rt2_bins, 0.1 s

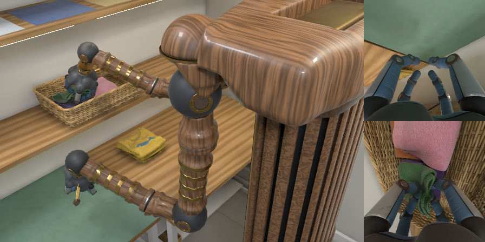R 880 139 444, 52 2 -85, -63 69 -36, 12, tips 0 -14 178, 18 3 178, -1 18 178, -10 -6 174. L 637 321 208, 52 -24 -82, 6 97 -24, 37, tips 0 29 179, 28 0 179, 0 -28 179, -29 0 179. Base. Camera -407 785 1196, 59 -59 -55, -72 -69 -3

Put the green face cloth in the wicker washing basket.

0 128 128 128 128 128 128 255 128 123 132 133 128 132 128 133 132 123 126 133 128 128 128 128 128 128 206 128 128 128 128 128 128 128 128 128 128 128 128 128 128 128
